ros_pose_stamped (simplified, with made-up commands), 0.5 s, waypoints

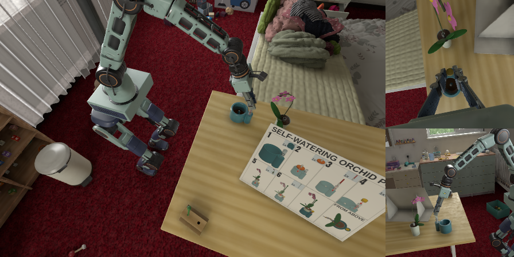R 641 108 151, 43 4 -90, 9 -100 -1, 21. Base. Camera 606 -459 852, -21 45 -87, 94 35 -5
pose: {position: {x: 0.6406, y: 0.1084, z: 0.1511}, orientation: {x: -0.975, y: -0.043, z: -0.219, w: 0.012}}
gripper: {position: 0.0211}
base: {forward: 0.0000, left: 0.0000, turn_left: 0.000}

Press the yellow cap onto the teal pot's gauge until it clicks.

pose: {position: {x: 0.6406, y: 0.1084, z: 0.1431}, orientation: {x: -0.975, y: -0.041, z: -0.220, w: 0.010}}
gripper: {position: 0.0130}
base: {forward: 0.0002, left: 0.0001, turn_left: 0.000}
